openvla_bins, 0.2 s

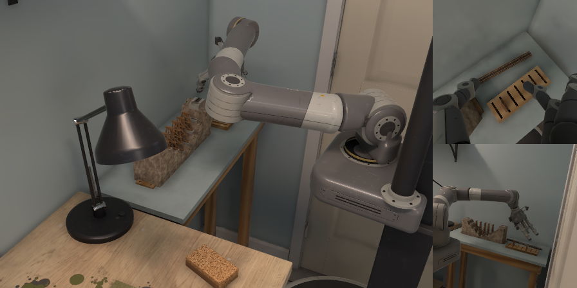R 1 -212 1683, -29 49 82, 89 -18 42, 91, tips 0 -65 176, 30 125 157, 0 49 177, -30 125 157. Base. Camera 1686, 3 -85 -52

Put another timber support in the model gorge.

131 131 124 121 151 139 118 128 133 128 128 128 128 128 122 118 128 128 128 128 128 128
